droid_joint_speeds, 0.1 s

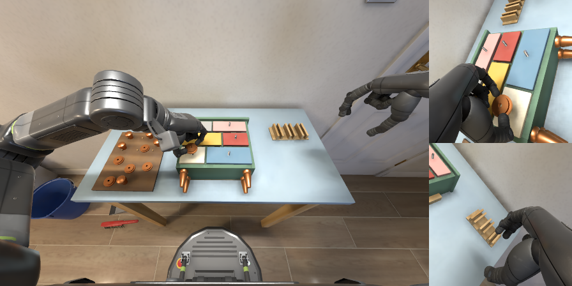R joints 149 88 -109 123 99 -81 19, 381 -345 229, 0 0 -100, 94 33 0, 55, tips 15 12 125, 24 81 125, 6 82 125, -10 40 66, -22 39 59. L joints 85 43 -63 133 75 -83 42, 369 66 128, -6 1 -100, -70 71 5, 17, tips 16 -24 107, 17 -67 108, 7 -45 63, -10 -43 56, -22 -42 51. Torso joints 212. Base. Head 0 46. Camera 133 -1 469, 60 0 -80, 0 -100 0

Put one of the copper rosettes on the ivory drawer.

[0.00, 0.00, 0.00, 0.00, 0.00, 0.00, 0.00, 0.43, 0.000, 0.000, 0.000, 0.000, 0.000, 0.000, 0.000, 0.000, 0.000, 0.000, 0.000, 0.000, 0.000, 0.000, 0.000, -0.08, 0.02, -0.05, 0.00, -0.10, 0.05, -0.03, 0.97, 0.000, 0.000, 0.000, 0.000, 0.000, 0.000, 0.000, 0.000, 0.000, 0.000, 0.000, 0.000, 0.000, 0.000, 0.000, 0.000, 0.000, 0.000, 0.00, 0.00, 0.00]
